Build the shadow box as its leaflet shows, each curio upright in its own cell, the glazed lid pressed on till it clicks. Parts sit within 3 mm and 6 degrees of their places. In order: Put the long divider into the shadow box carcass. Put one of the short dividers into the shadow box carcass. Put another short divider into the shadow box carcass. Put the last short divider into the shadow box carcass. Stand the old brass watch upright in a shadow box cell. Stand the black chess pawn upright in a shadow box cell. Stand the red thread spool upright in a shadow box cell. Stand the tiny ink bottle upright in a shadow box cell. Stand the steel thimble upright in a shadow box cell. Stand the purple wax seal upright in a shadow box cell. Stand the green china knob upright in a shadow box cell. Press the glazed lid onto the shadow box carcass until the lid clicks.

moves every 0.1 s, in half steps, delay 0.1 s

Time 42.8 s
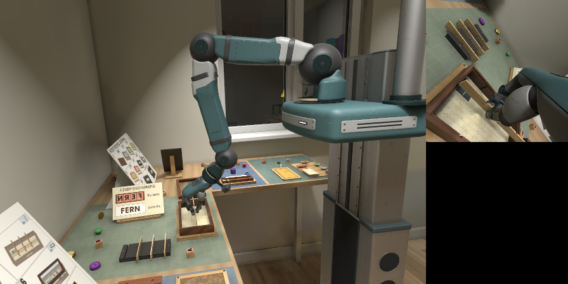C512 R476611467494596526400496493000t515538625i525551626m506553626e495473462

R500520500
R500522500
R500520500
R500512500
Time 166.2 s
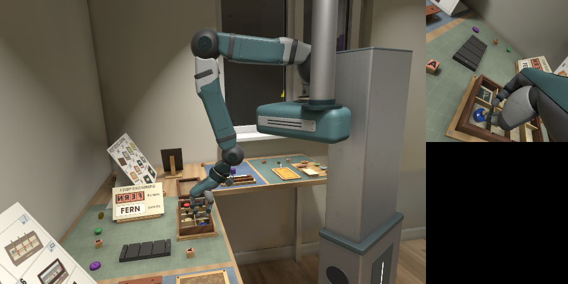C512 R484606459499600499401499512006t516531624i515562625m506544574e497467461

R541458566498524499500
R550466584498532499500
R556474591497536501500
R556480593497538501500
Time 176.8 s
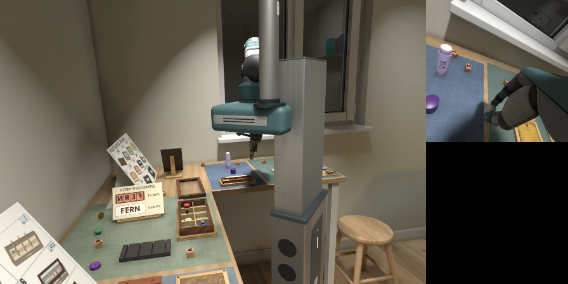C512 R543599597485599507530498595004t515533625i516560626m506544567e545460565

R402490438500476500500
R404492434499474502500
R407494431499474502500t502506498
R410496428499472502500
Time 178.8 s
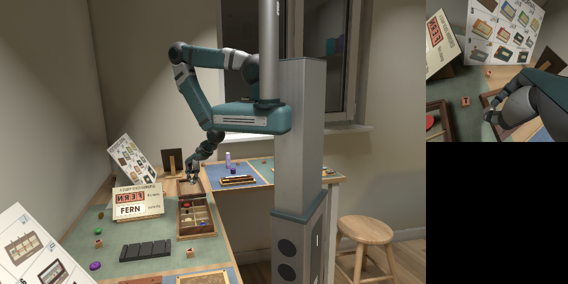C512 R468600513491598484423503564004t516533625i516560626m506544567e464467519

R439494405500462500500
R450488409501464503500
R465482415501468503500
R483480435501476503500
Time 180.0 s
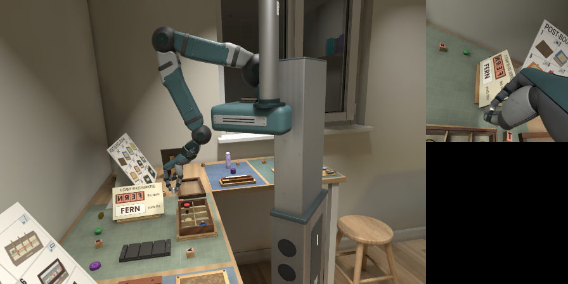C512 R456595488495599484405501532004t516533625i516560626m506544567e460460494

B498500464
R501500503 B498500453
B497500443
B497500435
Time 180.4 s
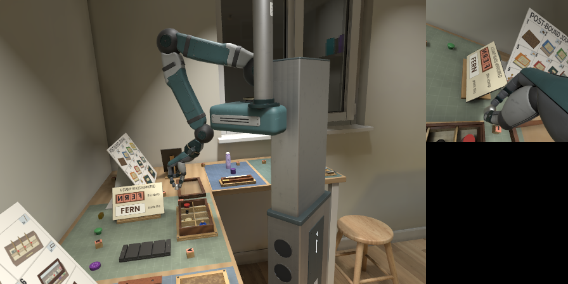C512 R459596500493599484410501544004t516533625i516560626m506544567e464460505

B497500429
B498500424
B498500421
B497501419
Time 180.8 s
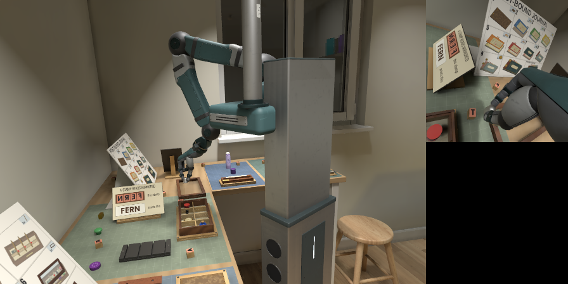C512 R467596518490599486422501563004t516533625i516560626m506544567e473460522

R502500501500502500500 B497501420
B498501424
R500500500500500500500 B498501430
B498501435
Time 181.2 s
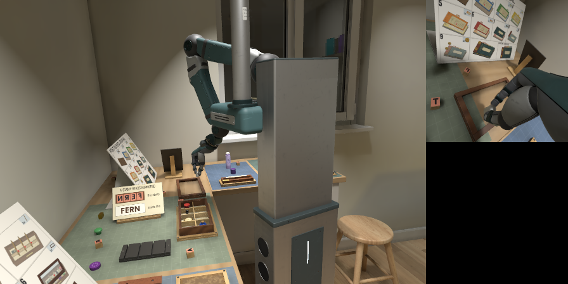C512 R480596535487598489438501579004t516533625i516560626m506544567e486460538

B498501445
B499501455
B500501466
B501501478
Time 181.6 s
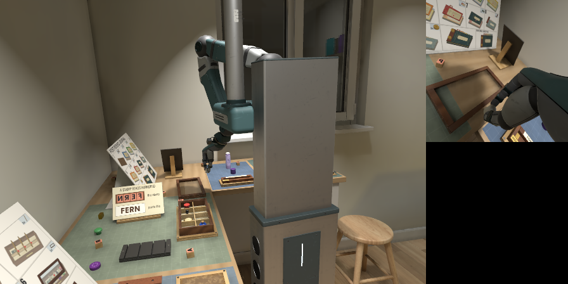C512 R489596544485598491449501586004t516533625i516560626m506544567e496460545

R498500499 B500501490
B495501505
B486500522
B475500542
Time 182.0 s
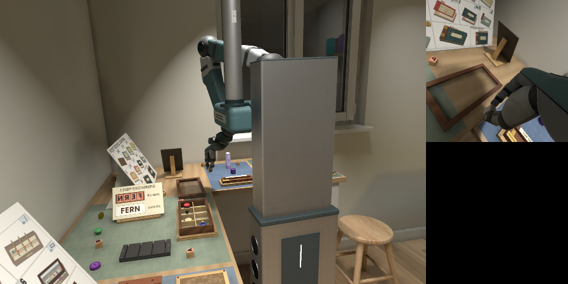C512 R490596542485598490450501586004t516533625i516560626m506544567e497460543

R500498494 B466499561
B459497575
B454496584
R500500500 B451495586
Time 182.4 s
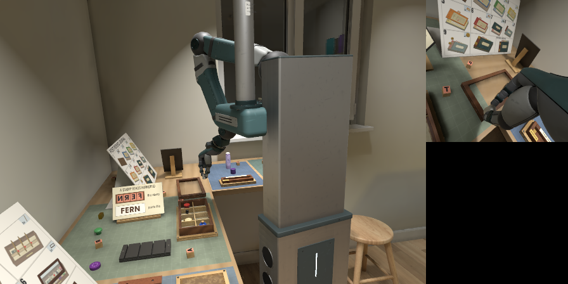C512 R483596514487598488436501577004t516533625i516560626m506544567e490460517

B451495583
B454495577
B460496566
R501500503500500500500 B467497554
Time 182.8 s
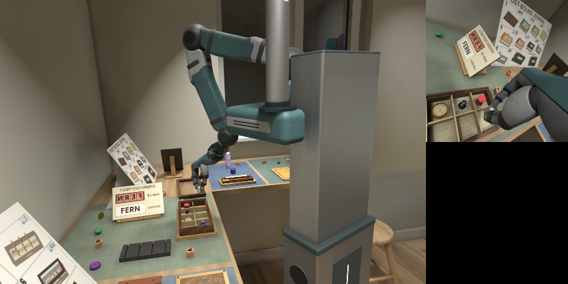C512 R481595480490598486421501561004t516533625i516560626m506544567e487460484

B476497538
B487498521
R499500502
hold
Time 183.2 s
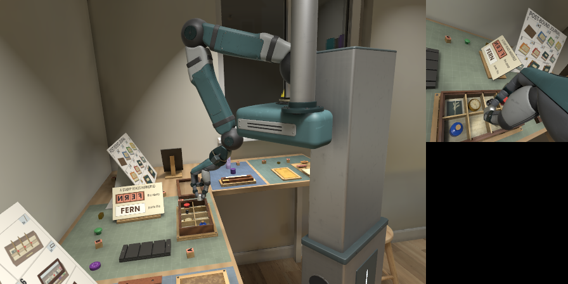C512 R482595468491598485417500555004t516533625i516560626m506544567e488460473

hold
hold
hold
hold
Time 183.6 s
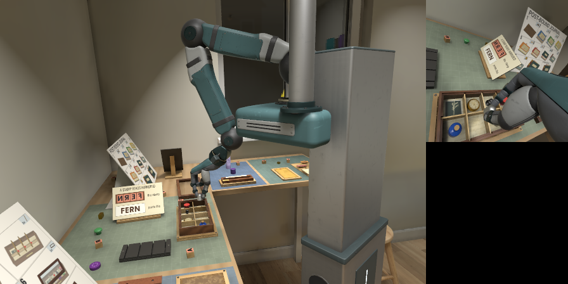C512 R482595469491598485417501556004t516533625i516560626m506544567e488460473

R499504502 B500500500
R501524503
R500546504500502500500
R502564507
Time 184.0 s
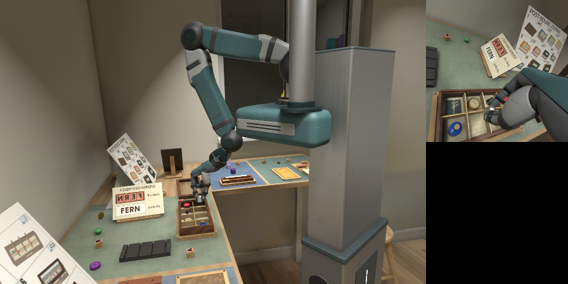C512 R482600469491598485417501556004t516533625i516560626m506544567e486465474

R499570508500502500500
R500560506
R501546503
R502538501
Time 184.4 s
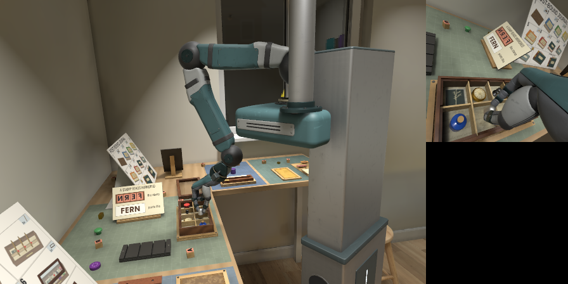C512 R482613470491598485418501557004t516533625i516560626m506544567e484478476

R501532503
R499518502
R502506501
R500500500
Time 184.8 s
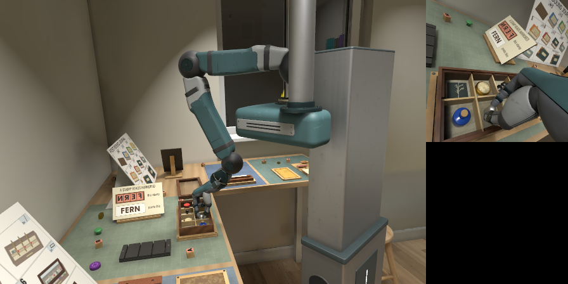C512 R482617470491599485418501557004t516533625i516560626m506544567e483483476

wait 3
Rt500503499i500497499
Rt500501500i500499500
Rt500498500i500502500
Rt500497500i500503500
Rt500497500
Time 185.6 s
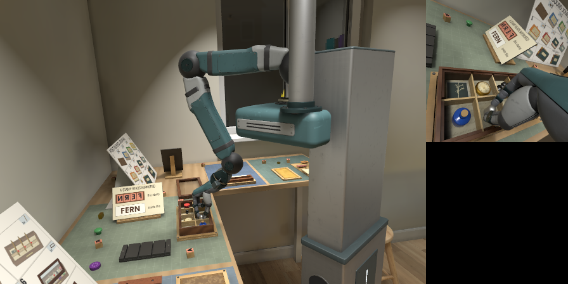C512 R482617470491598485418501557006t516531625i516561626m506544567e483483476

hold
Rt500500499m500500502
Rt500501500
Rm500500502
Rm500500502
Rm500500502
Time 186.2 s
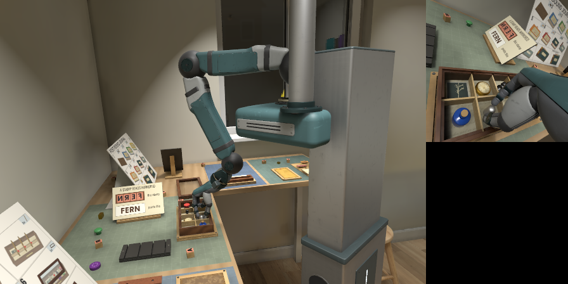C512 R482617470491598485418501557008t516530625i516563626m507543570e483483476

Rm500500502
Rm500500502
Rm500500502
Rm500500502
R500490500m500500502
R500472500m500500502
R500456500
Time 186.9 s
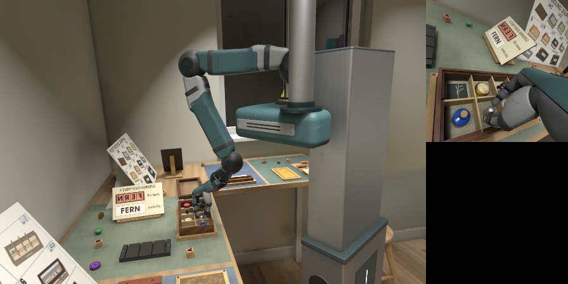C512 R482615470491598485418501557008t516530625i516563626m507543573e484481476

R498446499
R480446492499496502500t499490500i499511500
R447452481499490502500t499489500
R417462470499484502500
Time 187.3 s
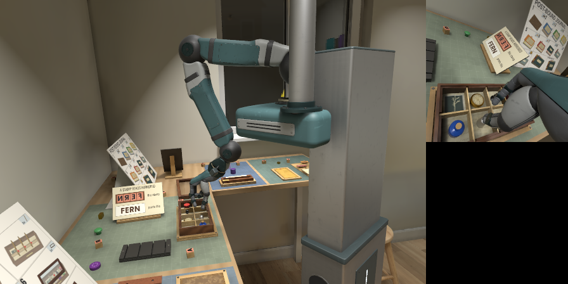C512 R477604469490598485416500554018t515524625i515571626m507543574e485468473

R403474464499482502500
R400484458497482501500
R401490452497484501500
R403492447497484501500
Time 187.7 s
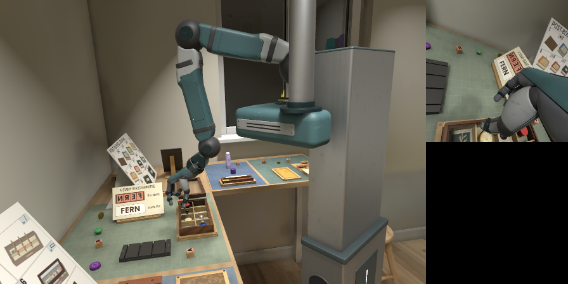C512 R457600461492598483410500544024t515519625i515574626m507543574e484461461

R405496441499482502500
R407498437499484502500
R409500436499484502500
R412504433499486502500
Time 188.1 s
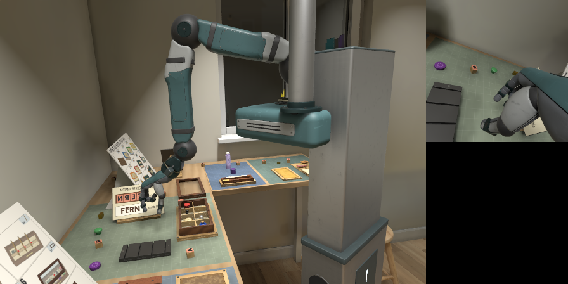C512 R437600449493598482405499533024t515519625i515574626m507543574e482462451

R414506429499486502500
R418508425499486502500
R421512423499486502500
R427516424499488502500
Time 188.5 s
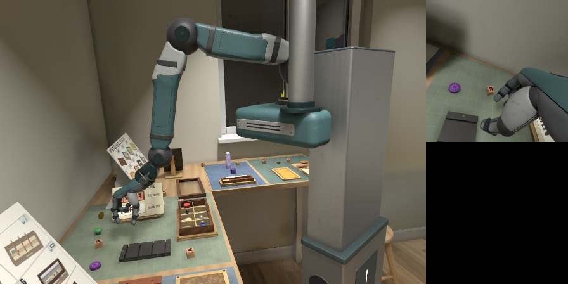C512 R420602434495598480403499522024t515519625i515574626m507543574e480468442

R435522429497490501500
R449526443499492502500
R467528463499494502500
R486522481
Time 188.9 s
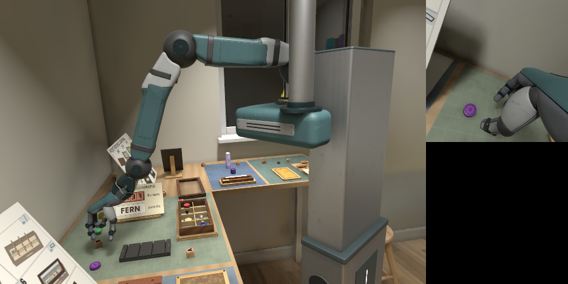C512 R409607422496598479401499516024t515519625i515574626m507543574e479477436

R497512492
hold
R500500500500500500500
hold
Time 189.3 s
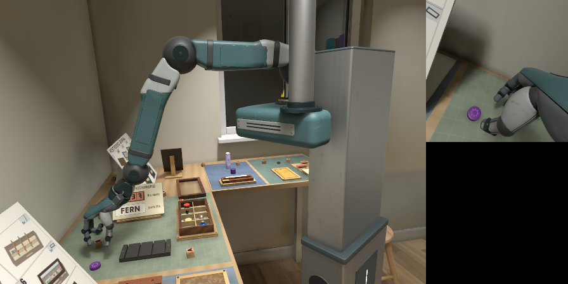C512 R408608421495598479401499516024t515519625i515574626m507543574e478479435

hold
R496518490500498500500
R489536479501496498500
R488548476501494498500
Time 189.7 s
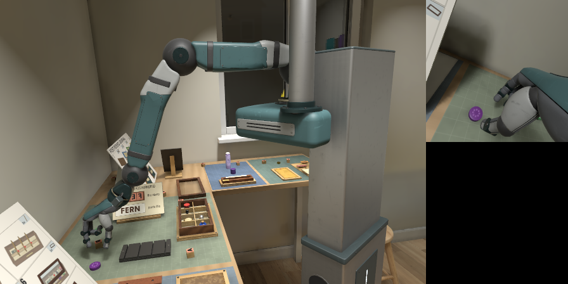C512 R407612419496598479401499514024t515519625i515574626m507543574e478483434

R490550481
R496546490
R499538497
R500522500
